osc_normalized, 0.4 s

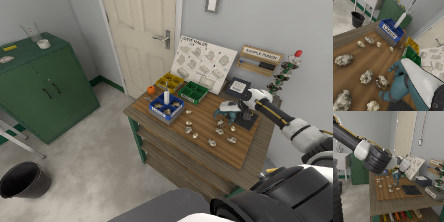R 390 -513 53, -2 0 -100, 84 55 -2, 42, tips 15 8 124, 16 86 125, 7 44 74, -10 40 66, -21 39 59. Base. Head -24 49. Camera 62 -38 694, 60 -26 -76, -41 -91 0

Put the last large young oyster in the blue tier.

[0.002, 0.001, -0.089, -0.002, -0.011, 0.015, 0.34, 0.000, 0.019, 0.000, 0.000, -0.036, 0.000, 0.000, 0.000, 0.000, 0.000, 0.000, 0.000, 0.000, 0.000, 0.000, 0.000, 0.000, 0.000, 0.000, 0.000]
